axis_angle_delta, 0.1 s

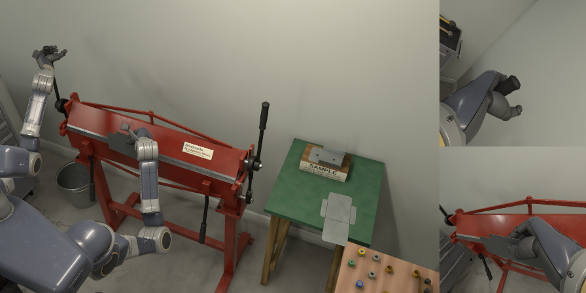R 583 28 918, 3 77 -64, 100 -1 4, 0, tips 17 41 124, 25 52 125, 4 50 125, -12 49 121, -26 49 109. L 777 461 1111, 100 -8 -3, -8 -100 1, 38, tips 16 -21 125, 21 -74 125, 4 -74 125, -12 -75 121, -29 -77 109. Base. Camera -290 -723 1945, 66 28 -69, 39 -92 0

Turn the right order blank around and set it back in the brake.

right position: -1.4 -0.2 0.1; rotation: 0.76 0.49 0.43 3.1; thumb: 0.2 2.9 -1.4; index: -0.6 -1.7 -0.8; middle: 0.1 -0.8 -0.5; ring: 0.0 -0.2 -0.1; little: 0.0 -0.1 0.0
left position: 1.8 -0.4 -1.0; rotation: -0.42 -0.89 -0.17 2.2; gripper: 3.7; thumb: 0.0 -0.1 0.0; middle: 0.0 0.0 0.0; ring: 0.0 0.0 0.1; little: 0.1 -0.1 0.0
